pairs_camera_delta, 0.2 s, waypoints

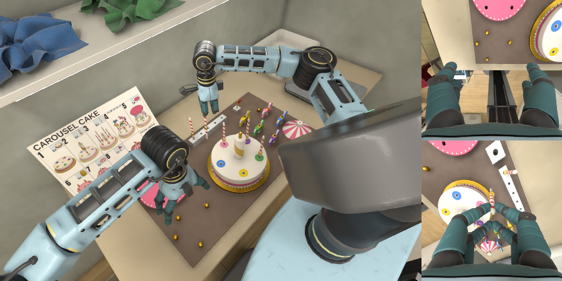R -7 -108 812, 5 61 79, -25 -76 60, 2, tips 18 -7 131, 19 11 131, -19 7 131, -19 -4 131. L -71 150 580, 6 62 79, 72 -57 39, 112, tips 19 66 131, 19 -66 131, -19 -66 131, -19 66 131. Base. Camera 1664, -6 -61 -79

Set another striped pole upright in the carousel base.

R: position x=+49 y=+71 z=-72 rotation rx=-0.7 ry=+0.4 rz=-0.2 grip=-2 thumb thumb_x=+0 thumb_y=+11 thumb_z=-5 index index_x=+0 index_y=-18 index_z=-8 middle middle_x=+0 middle_y=-14 middle_z=-7 ring ring_x=+0 ring_y=+15 ring_z=-8 | L: position x=+0 y=+0 z=+0 rotation rx=+0.1 ry=-0.1 rz=+0.0 | base forward=-1 left=+0 turn_left=+0.0
